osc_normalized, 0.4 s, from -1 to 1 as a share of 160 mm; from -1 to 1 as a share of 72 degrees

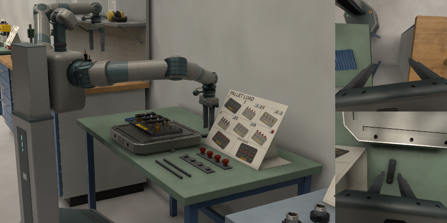R 636 -481 50, 0 0 -100, 26 97 0, 47. L 540 467 394, 0 0 -100, 0 100 0, 128. Base. Camera -980 -2135 703, 61 75 -24, 78 -63 0

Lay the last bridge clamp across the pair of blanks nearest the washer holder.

[-0.003, 0.000, -0.049, -0.001, 0.002, -0.007, 0.27, 0.000, 0.000, 0.000, 0.000, 0.000, 0.000, -1.00, 0.000, 0.000, 0.000]
